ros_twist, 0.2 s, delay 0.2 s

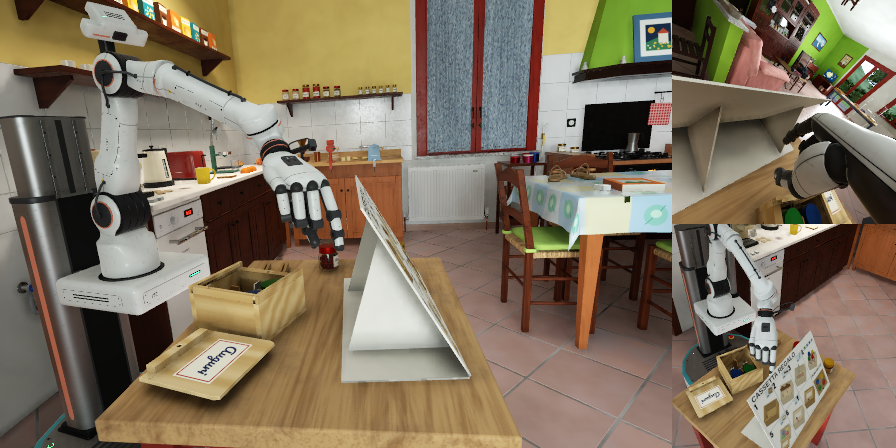R 680 -83 915, 11 -7 -99, 78 -61 13, 18, tips 23 63 174, 31 142 178, 9 62 105, -14 57 94, -30 56 84. Base. Camera 989 -777 1122, -34 91 -23, 94 34 -6

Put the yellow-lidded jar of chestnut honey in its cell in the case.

twist: {linear: {x: -0.067, y: 0.143, z: 0.065}, angular: {x: 0.01, y: 0.05, z: -0.18}}
gripper: {position: 0.018}
thumb: {thumb_x: 0.000, thumb_y: 0.000, thumb_z: 0.000}
index: {index_x: 0.000, index_y: 0.000, index_z: 0.000}
middle: {middle_x: 0.000, middle_y: 0.000, middle_z: 0.000}
ring: {ring_x: 0.000, ring_y: 0.000, ring_z: 0.000}
little: {little_x: 0.000, little_y: 0.000, little_z: 0.000}
cmd_vel: {linear: {x: 0.000, y: 0.000}, angular: {z: 0.00}}
